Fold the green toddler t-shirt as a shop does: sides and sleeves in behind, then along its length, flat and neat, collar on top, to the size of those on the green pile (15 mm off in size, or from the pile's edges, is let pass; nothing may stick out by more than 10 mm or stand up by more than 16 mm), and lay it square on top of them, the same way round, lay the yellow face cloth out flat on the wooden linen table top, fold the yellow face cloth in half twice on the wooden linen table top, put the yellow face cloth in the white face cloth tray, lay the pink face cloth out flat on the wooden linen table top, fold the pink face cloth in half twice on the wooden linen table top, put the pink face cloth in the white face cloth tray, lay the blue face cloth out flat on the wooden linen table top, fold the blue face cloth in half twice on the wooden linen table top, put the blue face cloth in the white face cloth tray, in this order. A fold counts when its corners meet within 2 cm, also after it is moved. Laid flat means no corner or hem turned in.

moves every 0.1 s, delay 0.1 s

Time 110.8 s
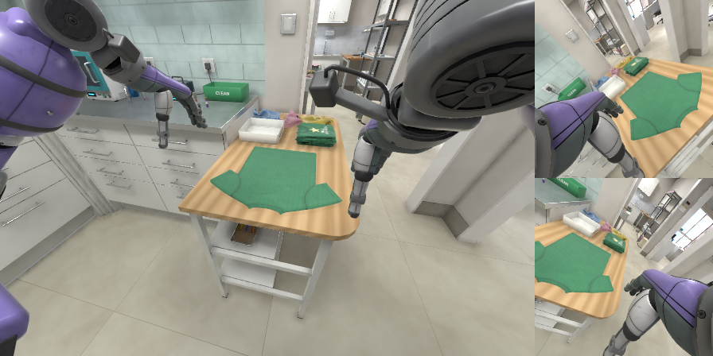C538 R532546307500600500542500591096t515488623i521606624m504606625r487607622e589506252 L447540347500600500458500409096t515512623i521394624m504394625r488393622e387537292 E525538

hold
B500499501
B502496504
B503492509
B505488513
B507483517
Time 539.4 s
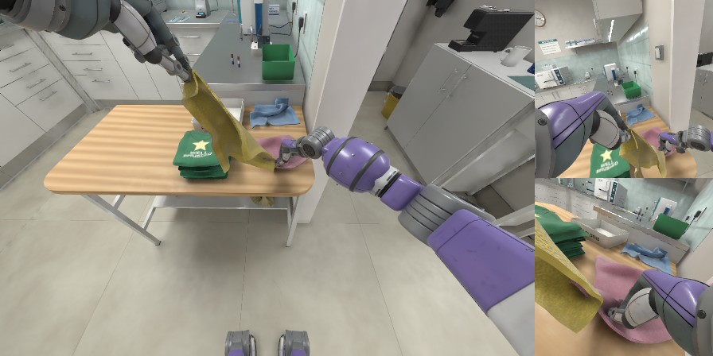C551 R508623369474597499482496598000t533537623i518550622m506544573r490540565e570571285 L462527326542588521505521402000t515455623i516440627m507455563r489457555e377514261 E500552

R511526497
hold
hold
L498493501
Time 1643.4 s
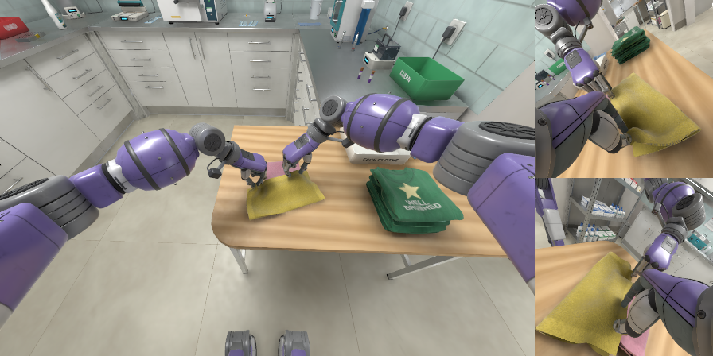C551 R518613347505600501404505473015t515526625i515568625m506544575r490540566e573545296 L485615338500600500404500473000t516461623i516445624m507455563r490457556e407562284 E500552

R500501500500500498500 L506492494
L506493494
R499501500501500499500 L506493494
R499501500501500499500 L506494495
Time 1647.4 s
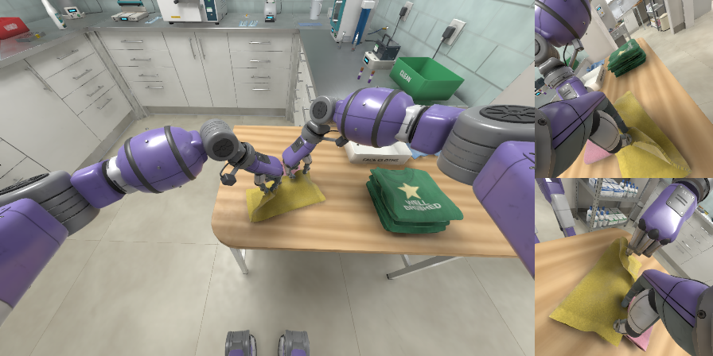C551 R521615347525596507407526474014t515526624i515568625m506544575r490540566e572540297 L495607327500600500404500473000t516461623i516445624m507455563r490457556e408561285 E500552

R501501500500500498500t501512497i502490498m500500497
Rm500500497r500500497
R501501500500500499500t500506498i500494498m500500497r500500497
R500500499501500499500i500496499m500500497r500500497
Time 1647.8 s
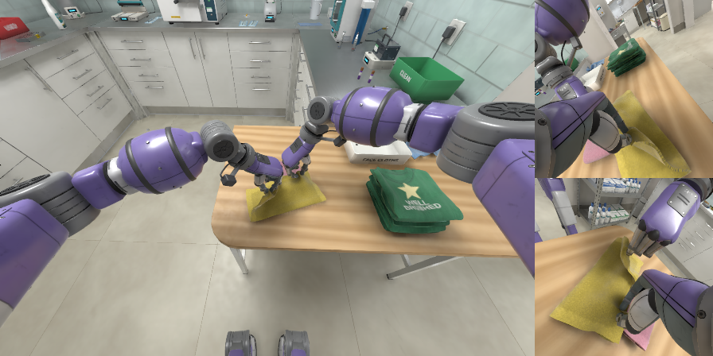C551 R521615347528596508408529474000t516538622i517559623m506544571r490540563e571539298 L495608327500600500404500473000t516461623i516445624m507455563r490457556e408561285 E500552

R501500499501500498500t500503500i500496499m500500497r500500497
Rm500500497r500500497
R501501500500501499500t501504499i501496499m500500497
Rt501505499i501495499m500500497r500501498
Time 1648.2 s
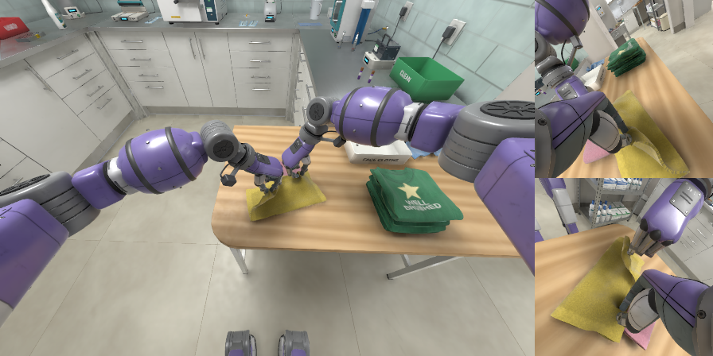C551 R522615347529595508408531474000t515539622i516557623m507544567r490540559e572539298 L495608327500600500404500473000t516461623i516445624m507455563r490457556e408561285 E500552

R501501500499500502500m500500497r500501498
R501500500498500506500
R502501501498500509500m500501498r500501499
R502501501498500510500t500503499i500496499
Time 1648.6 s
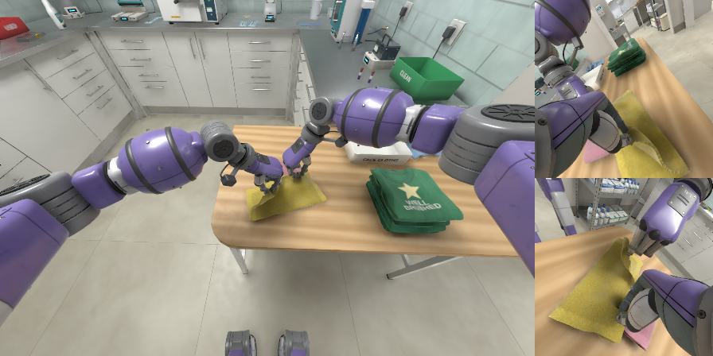C551 R522615347525597507407526474000t516539622i517557624m507544564r490541557e572540297 L495608327500600500404500473000t516461623i516445624m507455563r490457556e408561285 E500552

R502501501497500510500t500502500i500497500r499502499
R502501500497500509500i500498500
R503501501498500507500t500500501i500499500m500500502r500500502
R503501500499500505500t500495501i500503500m500499504r501497506
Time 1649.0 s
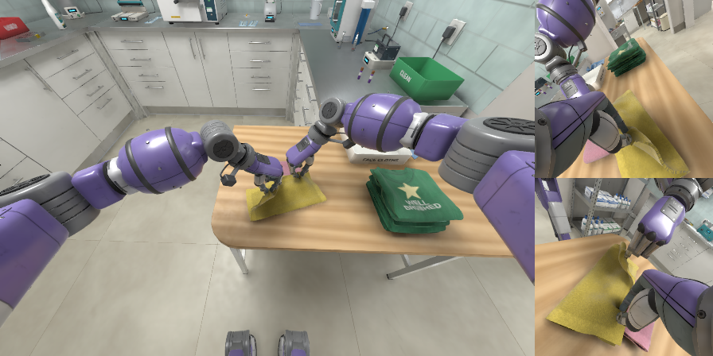C551 R522615347512599503404512474000t515539623i516557625m507545563r489543556e574543296 L495608327500600500404500473000t516461623i516445624m507455563r490457556e408561285 E500552

R502501501499500504500t500492501i499506501m500499509r500498506
R502501501499500503500i499505501m500499505r500498507
R502501501499500504500t500493501i499506501r500499505
R502500500499500504500t500497500m499500502
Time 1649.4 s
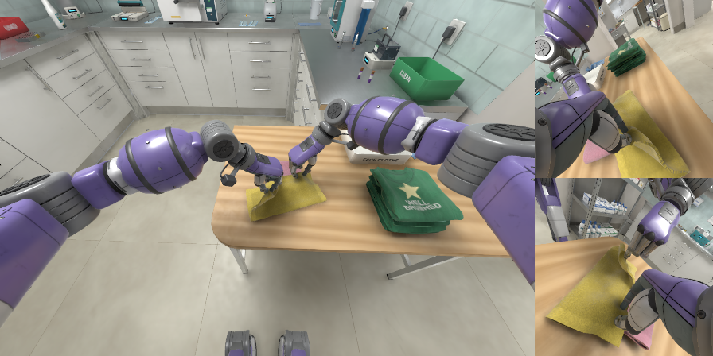C551 R523616347505600502404506474007t515531624i515563625m507544570r490540565e575546295 L495608327500600500404500473000t516461623i516445624m507455563r490457556e408561285 E500552

R503501500499500504500t500496500i499506500
R502501501499500504500t500498500
R502501501499500504500t500497500i499505500m500500502
R502501501499500504500t500497500i500505500m500500502
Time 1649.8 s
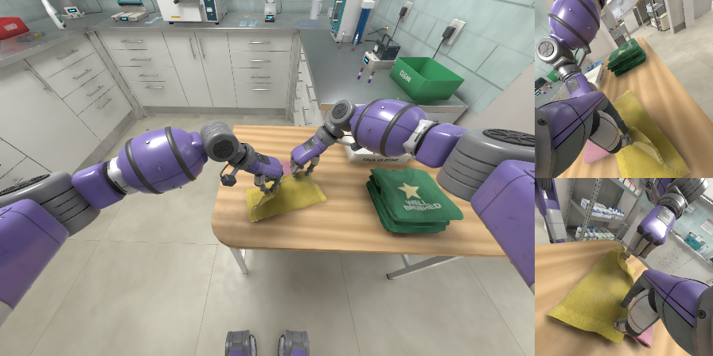C551 R524616347500600500404500474012t515528624i515567625m506544572r490540566e576547294 L495608327500600500404500473000t516461623i516445624m507455563r490457556e408561285 E500552

R502501500498500505500i500505500m500500502
R502501500498500505500t500498500i500504500
R502501501499501505500
R502502501499500505500t500498500i499503500
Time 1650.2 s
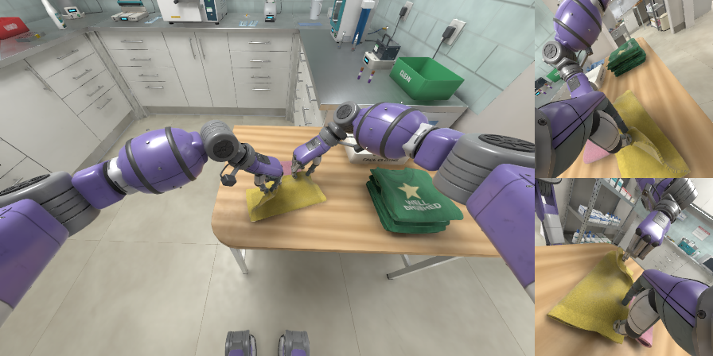C551 R524616347493600498404493474018t515525624i515572625m506544574r490540566e575549294 L495608327500600500404500473000t516461623i516445624m507455563r490457556e408561285 E500552

R503502501499500505500t500498500
R501501500499500504500t500498500
R501500500500501497500i500500501
R499497500502500490500t501504500i501497500
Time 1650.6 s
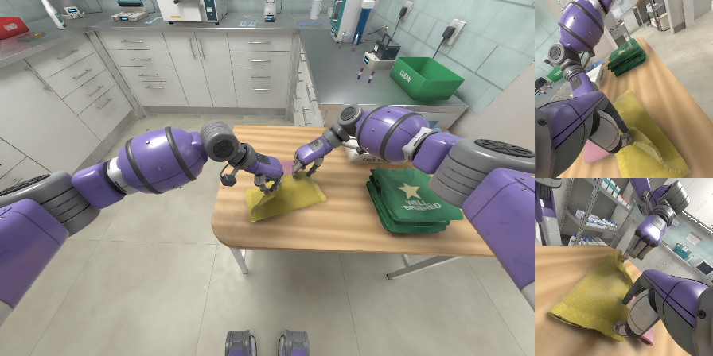C551 R525617348488599497404487474021t515523624i514574625m506544574r490540566e575551293 L495608327500600500404500473000t516461623i516445624m507455563r490457556e408561285 E500552

R498496500504500487500t501508499i502492499m500500497r500501498e504483504
R497496499504500486500t501508498i501492498m500500498r500500497
R498497499504500486500t500503499i500496499m500500498r500500498
R498497500504500487500t499496500i499501500m500500501r500500501
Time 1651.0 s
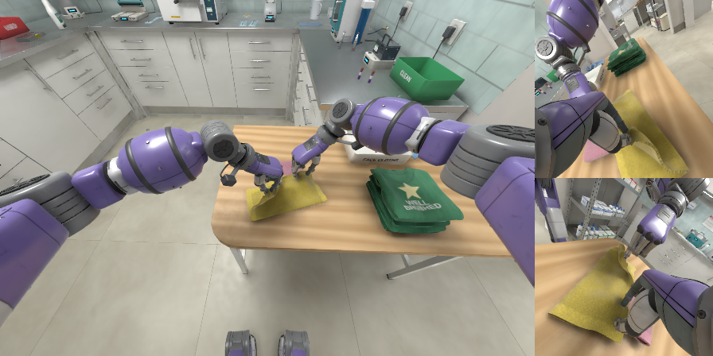C551 R525615348506600502404506474010t516530623i516568624m506543572r490540563e576545294 L495608327500600500404500473000t516461623i516445624m507455563r490457556e408561285 E500552

R499498500502500491500t499491501i499504501m500500502r500500503
Ri499504501
hold
Rt500498501i500502501
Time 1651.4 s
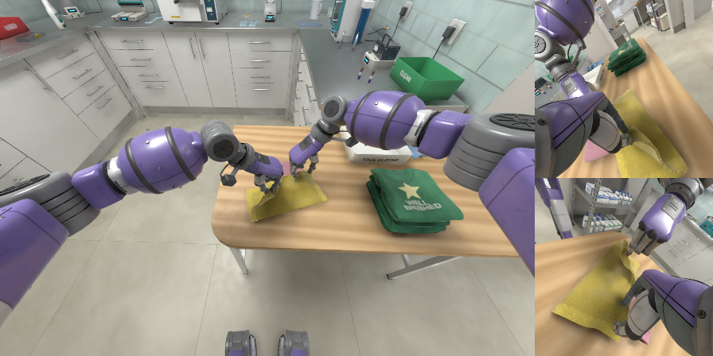C551 R525614348517599504405517475019t515523624i515571625m506543574r490540566e575542296 L495608327500600500404500473000t516461623i516445624m507455563r490457556e408561285 E500552

Ri500502500
L498501502
L497502504
L495503506
L495503506
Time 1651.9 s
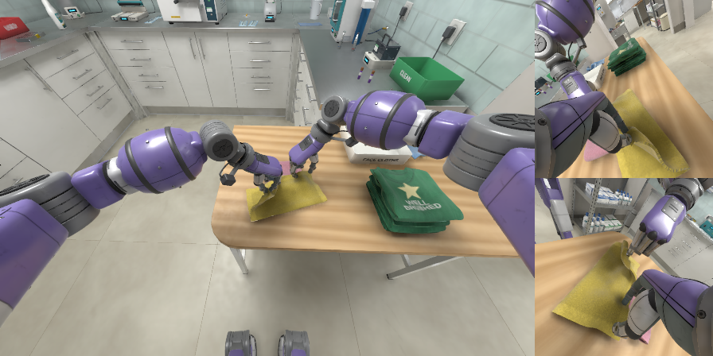C551 R525614348516599504405517475022t515521625i515573625m506543574r490540566e575542296 L495608327500600500404500473000t516461623i516445624m507455563r490457556e408561285 E500552

L494504507
Ri499500500 L494505508
L493506509
L493506509
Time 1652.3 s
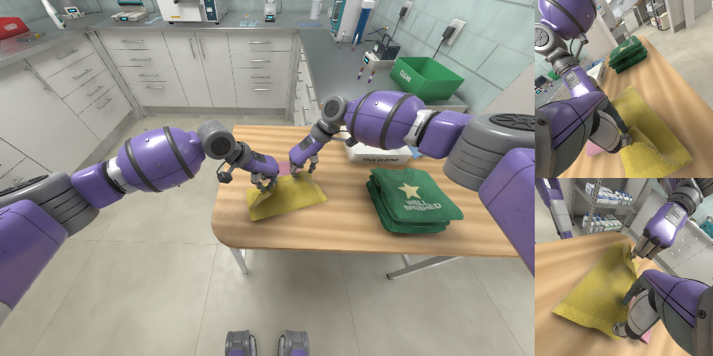C551 R525614348516599504405517475022t515521625i515573625m506543574r490540566e575542296 L492610330500600499404500473000t516461623i516445624m507455563r490457556e407561285 E500552

L493507510
Ri500500501 L494507510
L494508509
Ri500499500 L494508508
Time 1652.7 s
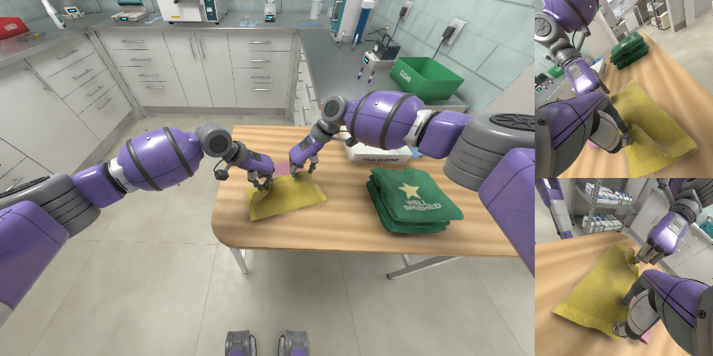C551 R525614348516599504405517475022t515521625i515573626m506543574r490540566e575542296 L490612334500600499404500473000t516461623i516445624m507455563r490457556e408562285 E500552

L495508508
L496508507
L496508506
L497508505
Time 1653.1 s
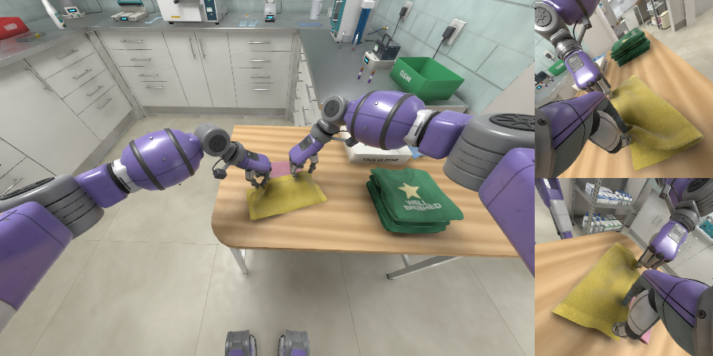C551 R525614348516599504405517475021t515521625i515572626m506543574r490540566e575542296 L487616337500600499404500473000t516461623i516445624m507455563r490457556e409563285 E500552

L497507504
Ri501500500 L498506503
hold
hold
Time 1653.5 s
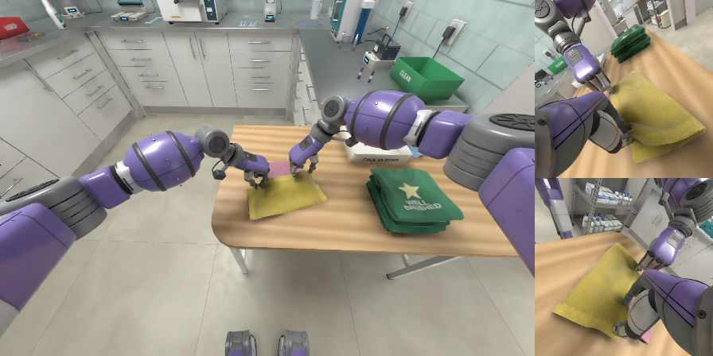C551 R525614348516599504405517475021t515521625i515572626m506543574r490540566e575542296 L486619339500600500404500473000t516461623i516445624m507455563r490457556e409564285 E500552

hold
Ri499500500 L500501500t502478490i504521490m500500501
Lt504469484i506529484
L500502499t504468483i506529483
L500502499t504470484i506528484
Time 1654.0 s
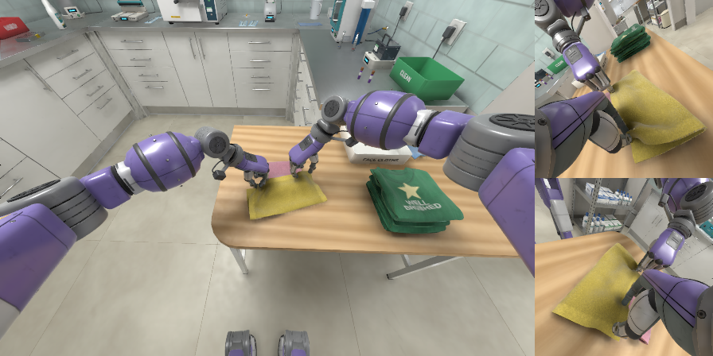C551 R525614348516599504405517475021t515521625i515572626m506543574r490540566e575542296 L486619339500600500404500473000t516460623i517446624m507455563r490457556e410564285 E500552

L499501499500500502500t503474487i505525487m500500499
L499500500500499503500t503476489i505523489
Ri500500499 L499499500499499503500t502482493i503518493m500500502r500501502
L499500500499500504500t500495498i501505498m500501507r500502506
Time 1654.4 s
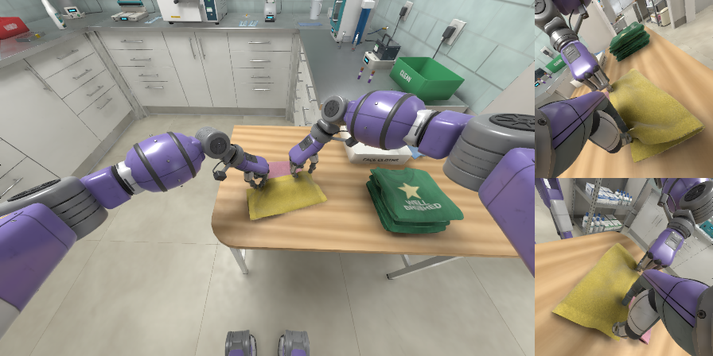C551 R525614348516599504405517475021t515521625i515572626m506543574r490540566e575542296 L486619339498600500404498473000t516460623i516445624m507455563r490457556e410564285 E500552

L499499500499500504500t499505501i499496501m500501506r500501507
L499499499499500504500t499506501i498494501m500501508r500501506
Ri500500501 L498500499499500503500t499508501i498493501m500500506r500501505
L498500500499500503500t500505501m500501503
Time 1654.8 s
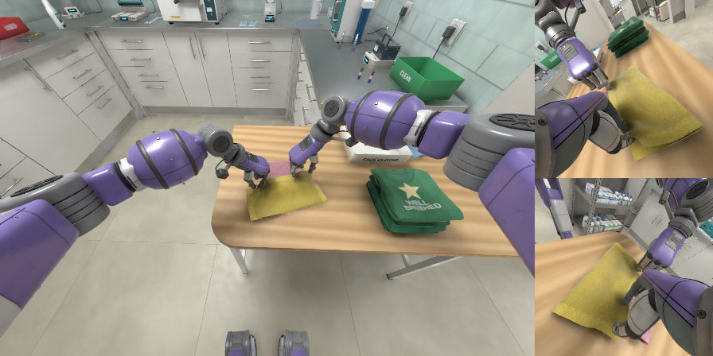C551 R525614348516599504405517475021t515521625i515572625m506543574r490540566e575542296 L485619339493600498404493473000t515464624i516442625m507456570r490459563e411563286 E500552

L498500500499500503500t500504500i499496500m500500502
L498499500500500503500i500498500
L498499499500500502500t500503500i500497500
L498499499499500502500
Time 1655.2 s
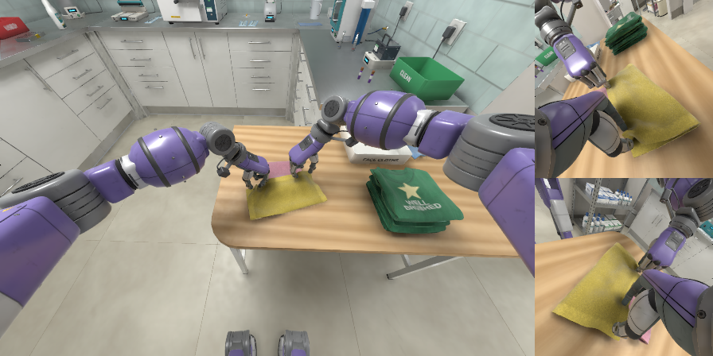C551 R525614348516599504405517475021t515521625i515572626m506543574r490540566e575542296 L484619338488599497405488473008t515470624i515437625m507457575r490460566e411562287 E500552

L498500499499500502500t500504500i500496500
L498500500t500502500i500498500
L498499500500500502500t500505500i499495500
L498499500t500502500i499498500
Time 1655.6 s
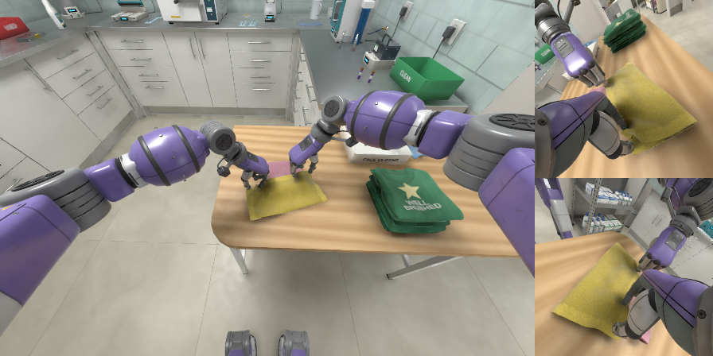C551 R525614348516599504405517475021t515521625i515572626m506543574r490540566e575542296 L483619338486599496405486473013t515473624i515434625m507457575r490460566e411561287 E500552

L498499499499500502500t500505500i500495500
L498499499499500502500t500502500i500498500
L498495500t500503500i500497500
L499492499500500499500i500498500
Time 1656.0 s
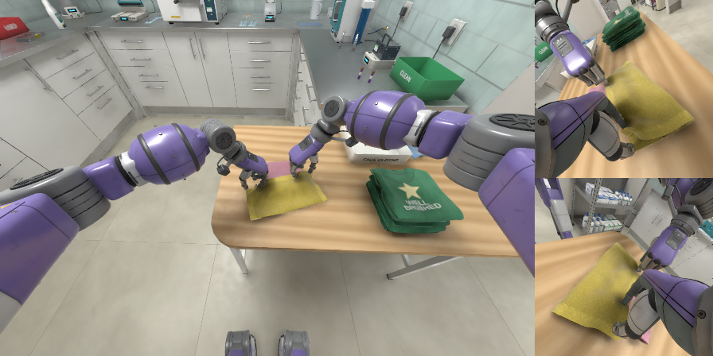C551 R525614348516599504405517475021t515521625i515572626m506543574r490540566e575542296 L482618338483598495405483473020t515477624i515429625m507457575r490460566e411560288 E500552

Ri499500499 L498489499t500502500
L498489499501500498500e493493500
L499489500i500499500
L499489500500500498500
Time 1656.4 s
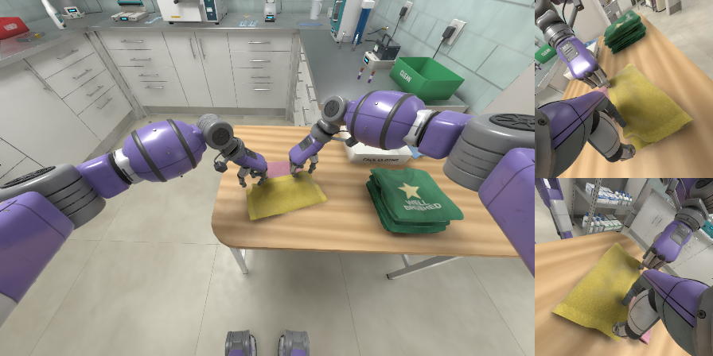C551 R525614348516599504405517475021t515521625i515572625m506543574r490540566e575542296 L482614337485599496405485473022t515479624i515427625m507457575r490460566e409558288 E500552

R500500500 L499493500500500499500
hold
Ri500500501
hold
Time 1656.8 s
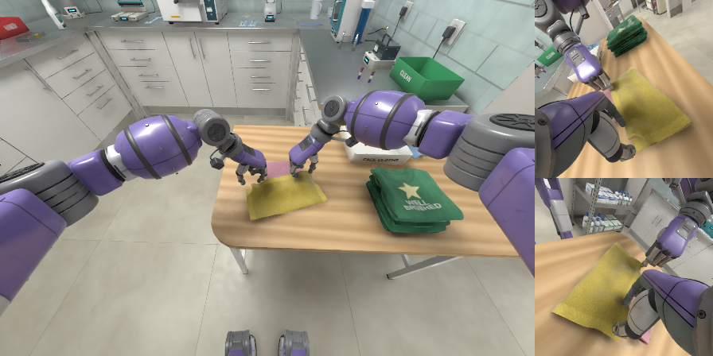C551 R525614348516599504405517475021t515521625i515572625m506543574r490540566e575542296 L481612337486599497405486473023t515479624i515427625m507457575r490460566e408557288 E500552

Rt500501500
R499499500500500502500i500499500
R498497500500499503500t500502500i500498500
R498497500499499503500t500501500
R498497499499499503500t500502500i500498500
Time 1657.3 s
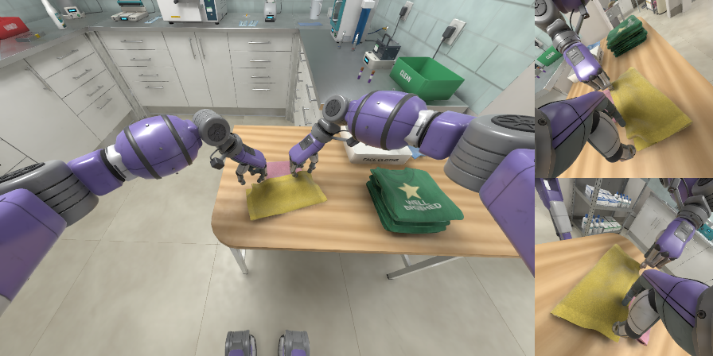C551 R524613348513599504405514474019t515523625i515571626m506543574r490540566e576542295 L481612338486599497405486473023t515479624i515427625m507457575r490460566e408557288 E500552

R498497499499499504500t500501500i500499500
R499497499t500502500i500498500
R498499500500499498500i500499500
R496502499502499494500i500499500
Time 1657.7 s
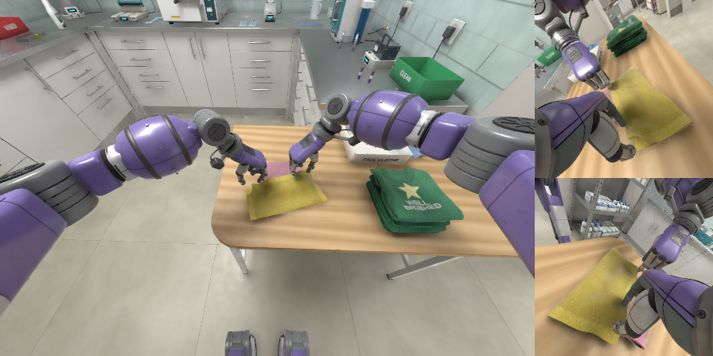C551 R523613347510599503404510473017t515524625i515570626m506543574r490540566e576543295 L481612338486599497405486473023t515479624i515427625m507457575r490460566e408557288 E500552

R495503499503499492500t500501500i500498500
R496503499503499491500
R496503499502499491500t500506499i500494499r500500499
R496504499502499492500t500503500i500497500r500501500
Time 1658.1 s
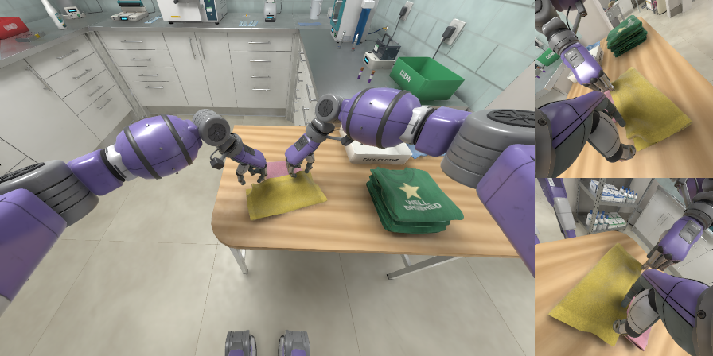C551 R522614347523597507407524472014t515526625i515567626m506543574r490540566e573540297 L481612338486599497405486473023t515479624i515427625m507457575r490460566e408557288 E500552

R497502499502499495500t500504499i500496499r500500499
R500501500501500497500t500501500i500499500r500500501
Rt500503499i500497499r500499500
Rt500500501i500499500r500500501
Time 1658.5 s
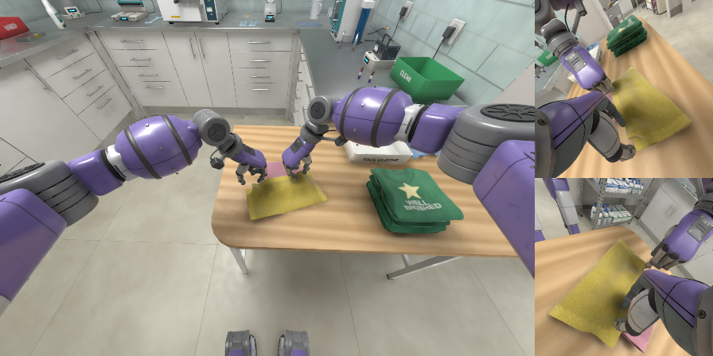C551 R522614347528596509409529472009t515530624i515564625m506543574r490540566e572540297 L481612338486599497405486473023t515479624i515427625m507457575r490460566e408557288 E500552

R501500501t500502500i500498500r500500499
R501500501500500499500t500506499i501494499m500500498r500501498
Rt500501500i500501500m500500501r500501500
R501501500500501500500t500504499i500497499m500500499r500499500
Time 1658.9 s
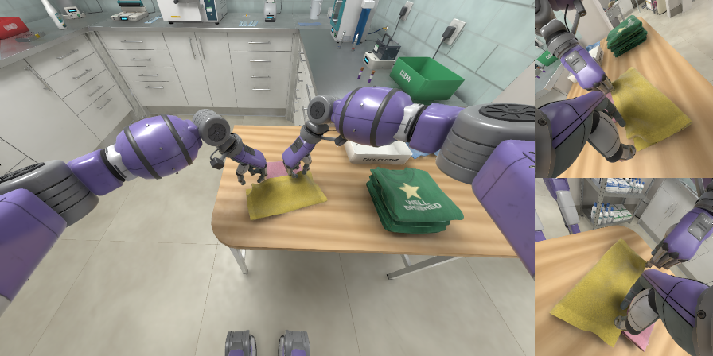C551 R522614347529595509409530472003t515534624i516561625m506543573r490541565e571540298 L481612338486599497405486473023t515479624i515427625m507457575r490460566e408557288 E500552

R501501500499501505500t501507498i501494498m500500498r500500498
R502501500498501510500t501510497i501491497m500500497r500500497e507505497
R503501501497501512500i501493498m500500497r500500497
R503501501496501512500t500504499m500500498r500500498
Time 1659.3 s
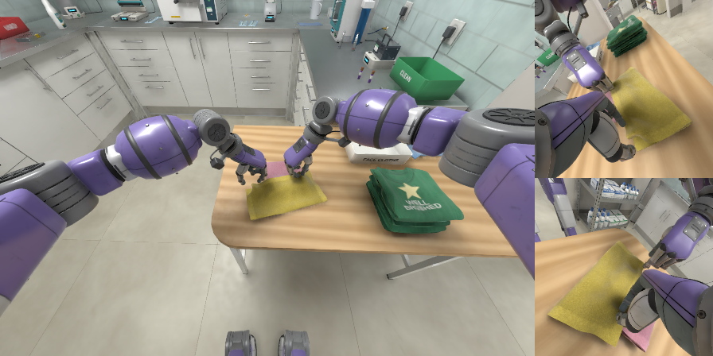C551 R522615347518598506406519472000t516539622i516556623m506543571r490540563e574541296 L481612337486599497405486473023t515479624i515427625m507457575r490460566e408557288 E500552

R502502501497500510500t500501500i500499500m500500499r500500499
R503501501498500507500t499495501i499504501m500500502r500500502
R503501500498500506500t499491502i499508502m500499503r500500504
R503500501498501505500t499490502i499508502m500499503r500500504
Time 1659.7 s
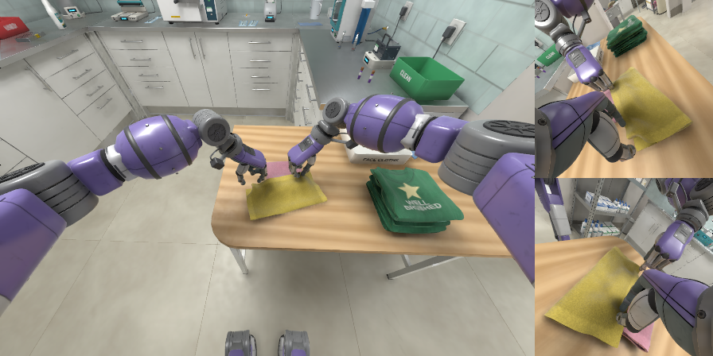C551 R523615347508600503404508472000t515537623i516558624m506543571r490540563e575544295 L481612337486599497405486473023t515479624i515427625m507457575r490460566e408557288 E500552

R503501501499501505500t500492501i499507501m500500502
R503501501499500505500i499505501m500501502
R503502501498500506500t500497500i499506500
R502502501498500506500t500498500 L500500499
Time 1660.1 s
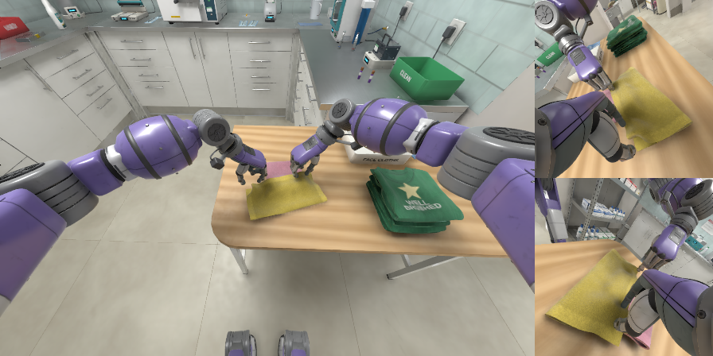C551 R524615348500600501404500473011t515528624i515566625m506543574r490540566e576546294 L481612338486599497405486473023t515479624i515427625m507457575r490460566e408557288 E500552

R502502500498500506500t500497500i500505500 L501501497500500499500
R503501501498500507500t500497500i500505500 L502501495500500498500
R503501501498501507500t500497500i500505500 L502501494501500497500
R503502501499501505500i500504500 L502501493501500497500
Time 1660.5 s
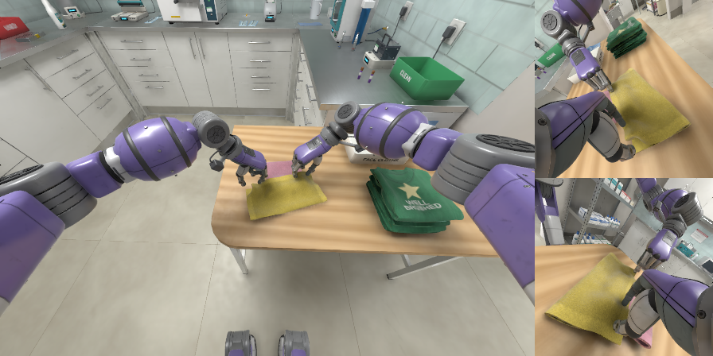C551 R525616348491600497404490473017t515525624i515571625m506544574r490540566e575549294 L482612336488599497405488473023t515479624i515427625m507457575r490460566e408558287 E500552

R501500500501500498500 L502502493501500497500
R499498499503500491500t500499500 L502502494500500497500
R497496499503500487500t500503500i500498500m500500499 L502502493500500497500
R497495499504500486500t501508499i501493499m500500497r500500498e502482505 L503502493501500497500
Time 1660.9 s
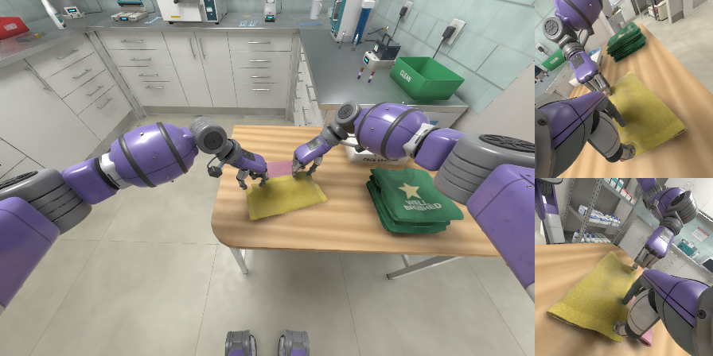C551 R525616348496600500404496474020t515523624i515574625m506544574r490540566e575549293 L483613334492600498404492473023t515479624i515427625m507457575r490460566e406559285 E500552

R497496500504500485500t501510498i501491499r500500497 L503501493501500497500
R499495500504500487500t500496500i500500501m500500501r500500501 L502501494
R499492500r500500502 L502502493500500497500
R501488500500500500500i499504501 L502502494501500497500
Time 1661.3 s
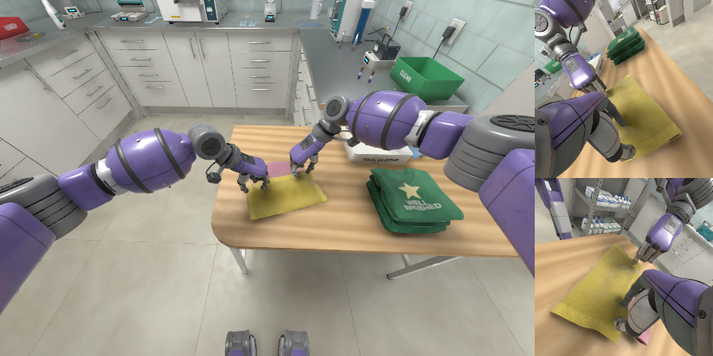C551 R525613348515599505405516474016t515526624i516570626m507544574r490540566e576541295 L484613330496600499404496473023t515479624i515427625m507457575r490460566e404561282 E500552

R502485500499500503500 L502502494501500497500
R502486500499500504500 L503501494501500498500
R501491500499500503500 L501501496500500498500
L500500498
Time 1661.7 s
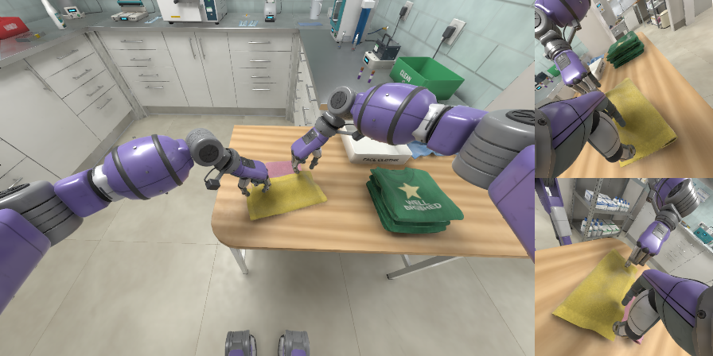C551 R525608348511599504404511474020t515523624i515572626m507544574r490540566e577540295 L485614328500600500404500473023t515479624i515427625m507457575r490460566e402562281 E500552

hold
hold
R503491495499504502500i500499499
R506480490499507504500i500497499
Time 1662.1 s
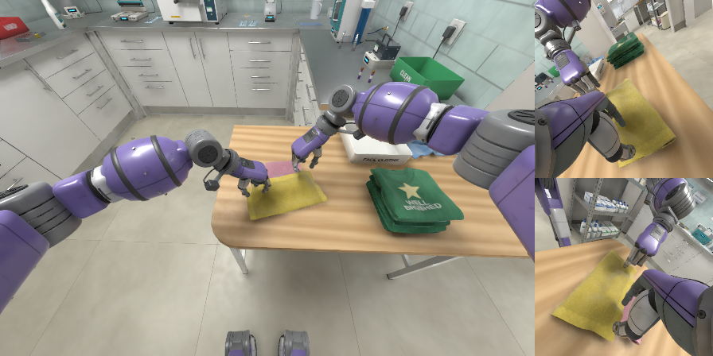C551 R525608348510599503404510474020t515523624i515572626m507544574r490540566e578540295 L485614328500600500404500473023t515479624i515427625m507457575r490460566e402562280 E500552

R509471486499510505500t500501501i500498500e530486484
R509469484499511506500t500502500e532485481
R509470482499513507500t500504500i500497500e533486477
R508471479499515506500t500501500i500499500
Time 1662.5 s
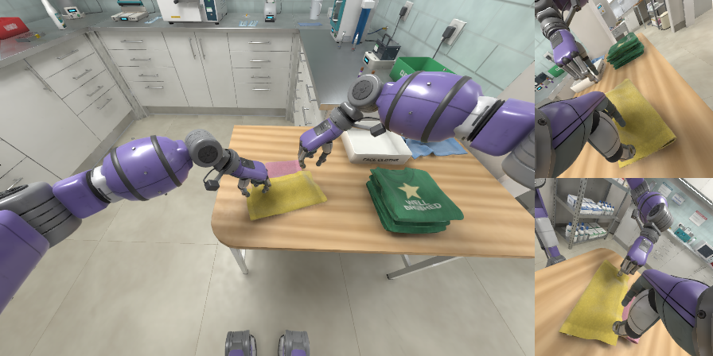C551 R528596342503600501401503488018t515524624i515570626m507544574r490540566e588535289 L485614328500600500404500473023t515479624i515427625m507457575r490460566e402562280 E500552

R508472478499516505500
R508475478499516505500
R507479479500515505500
R505483481500514504500
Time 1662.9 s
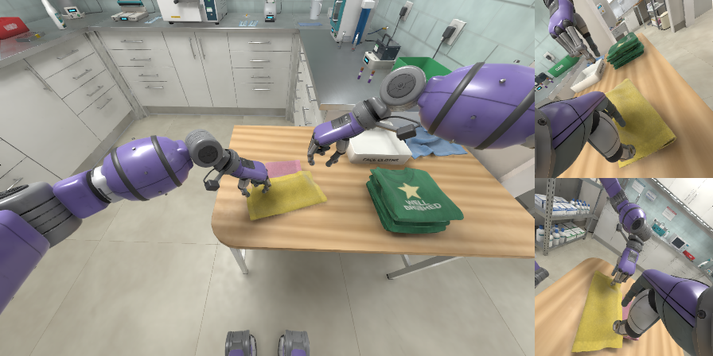C551 R531586333496600501401496510016t515525624i515569626m507544574r490540566e601531278 L485614328500600500404500473023t515479624i515427625m507457575r490460566e402562281 E500552

R504487483500512503500
R503491486500510502500
R502496492
R500499497500502501500
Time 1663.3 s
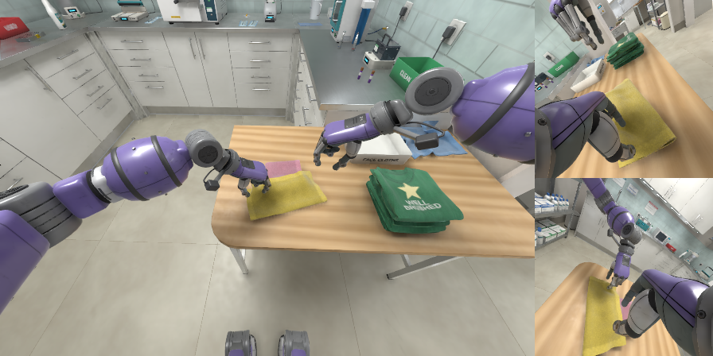C551 R532581327492600502404492526016t515525624i515569626m507544574r490540566e609529268 L485614328500600500404500473023t515479624i515427625m507457575r490460566e402562281 E500552

R500500500
hold
hold
L499500500
L498500500 B500498500
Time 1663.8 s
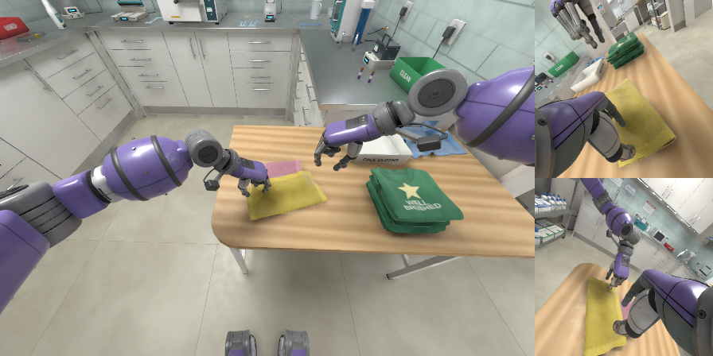C551 R533581326492600503404491527016t515525624i515569626m507544574r490540566e609529267 L485614328500600500404500473023t515479624i515427625m507457575r490460566e402562281 E500552

L497500500 B501496500
L496500499 B501495500
L495500499 B501494500
L493501498 B501493500
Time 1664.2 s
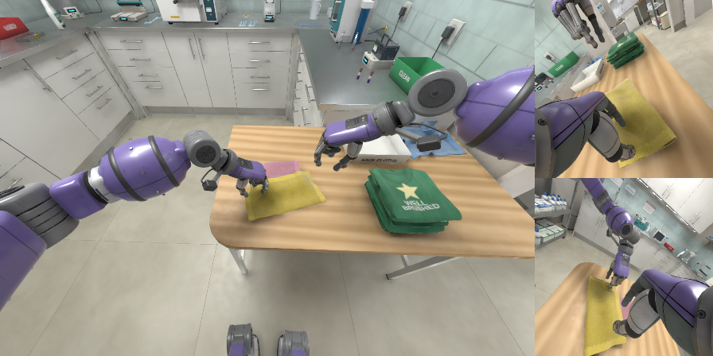C551 R532581326492600502404491527016t515525624i515569626m507544574r490540566e609529267 L484614328500600500404500473023t515479624i515427625m507457575r490460566e401562280 E500552

L491500498 B502492500
L490500498 B502490500
L489500499 B502489500
L489501498 B502488500
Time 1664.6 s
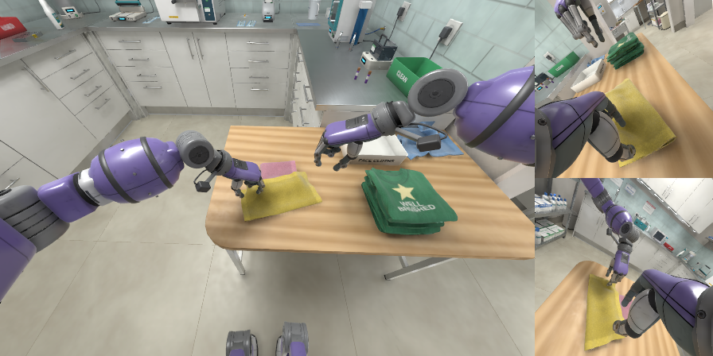C551 R532581326492600502404491527016t515525624i515569626m507544574r490540566e609529267 L480614327500600500404500473023t515479624i515427625m507457575r490460566e398561277 E500552

L488500497 B503487500
L487500497 B503486501
L486500498 B503485501
L485500497 B503484500
